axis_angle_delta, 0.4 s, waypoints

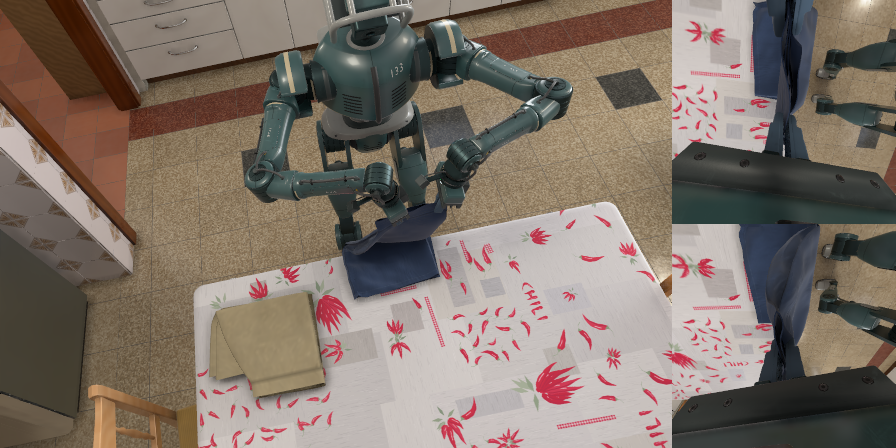R 451 -17 252, -6 20 -98, -96 -26 0, 7. L 440 96 249, -2 -22 -98, -100 9 0, 5. Base. Camera 1138 -166 1404, -52 -1 -85, 17 98 -11

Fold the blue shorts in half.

right position: 4.3 0.5 -3.4; rotation: 0.34 -0.91 0.25 0.2; gripper: 0.5
left position: 4.3 0.5 -3.5; rotation: 0.15 -0.57 -0.80 1.4; gripper: 0.0
base: 0.0 0.1 0.0
